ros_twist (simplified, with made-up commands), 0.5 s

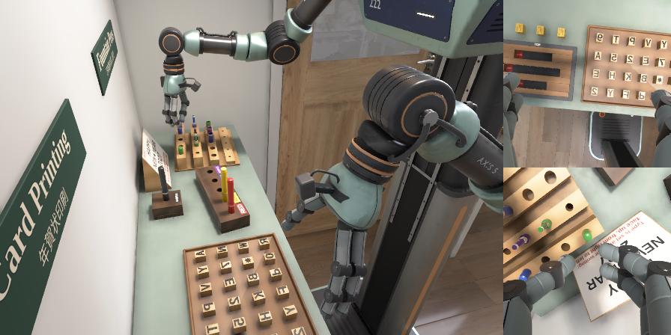R 507 -432 170, 5 7 -100, 59 81 8, 23, tips 0 -20 145, 12 19 147, -12 20 147. L 401 264 269, 37 0 -93, 0 -100 0, 126, tips 0 75 145, 12 -74 147, -12 -74 147. Base. Camera 567 527 625, -25 -79 -56, -95 30 0

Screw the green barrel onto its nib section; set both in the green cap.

right_twist: {linear: {x: 0.006, y: 0.004, z: -0.118}, angular: {x: 0.00, y: 0.00, z: 0.02}}
right_gripper: {position: 0.023}
right_thumb: {thumb_x: 0.000, thumb_y: 0.000, thumb_z: 0.000}
right_index: {index_x: 0.000, index_y: 0.000, index_z: 0.000}
right_middle: {middle_x: 0.000, middle_y: 0.000, middle_z: 0.000}
left_twist: {linear: {x: 0.001, y: 0.000, z: 0.000}, angular: {x: 0.00, y: 0.00, z: 0.00}}
left_gripper: {position: 0.126}
left_thumb: {thumb_x: 0.000, thumb_y: 0.000, thumb_z: 0.000}
left_index: {index_x: 0.000, index_y: 0.000, index_z: 0.000}
left_middle: {middle_x: 0.000, middle_y: 0.000, middle_z: 0.000}
cmd_vel: {linear: {x: 0.000, y: 0.000}, angular: {z: 0.000}}
